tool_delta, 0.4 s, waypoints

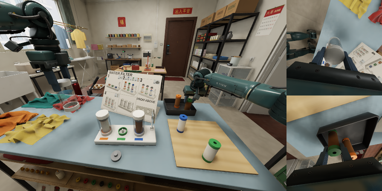R 309 332 555, 4 94 35, -99 0 11, 37. L -310 134 347, 0 100 0, -5 0 100, 55. Base. Head -5 28. Camera 432, 0 46 89, 100 0 0

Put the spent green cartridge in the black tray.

R504500509500500500464 L500500499500500500490 B500500500
